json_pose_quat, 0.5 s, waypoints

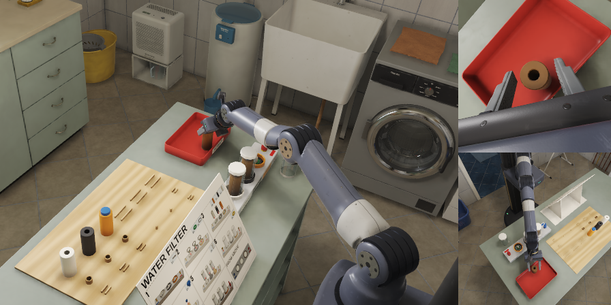R 743 -455 86, 52 -34 -78, -55 -83 -1, 57. Base. Camera 155 884 1198, 27 -72 -64, -90 -43 10
{"arm": {"position": [0.743, -0.455, 0.086], "rotation": [0.093, 0.902, -0.274, 0.319], "gripper": 0.057}, "base": [0.000, 0.000, 0.000]}

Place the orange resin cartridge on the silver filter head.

{"arm": {"position": [0.752, -0.393, 0.147], "rotation": [0.086, 0.918, -0.240, 0.304], "gripper": 0.060}}
